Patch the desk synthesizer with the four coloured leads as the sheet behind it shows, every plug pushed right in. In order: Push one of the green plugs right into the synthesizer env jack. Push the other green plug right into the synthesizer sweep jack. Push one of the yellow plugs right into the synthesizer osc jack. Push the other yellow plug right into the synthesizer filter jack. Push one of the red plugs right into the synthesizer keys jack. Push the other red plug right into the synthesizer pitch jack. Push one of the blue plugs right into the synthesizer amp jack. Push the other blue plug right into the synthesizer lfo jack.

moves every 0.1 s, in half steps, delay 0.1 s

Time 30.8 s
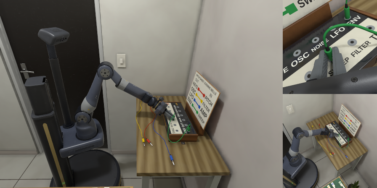C528 R563661465580545461456499410012e449584481

R500514496500500504500
R498502497498500501514
R496500498
hold
R499498498
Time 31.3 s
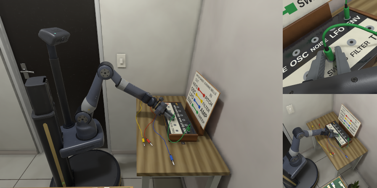C528 R562662465580545460456498410026e448584481

R497496499
R482486506
R465470516
R454450527505504501500
R446438534512508505500
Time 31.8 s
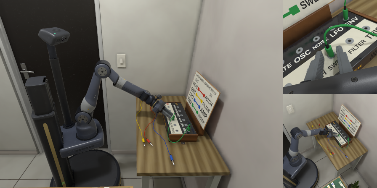C528 R558657467580546460456498410026e444582481

R441446546526516513500
R439464555540524520500
R442480562549528524500
R441490565552530525500
R443496569552532525500
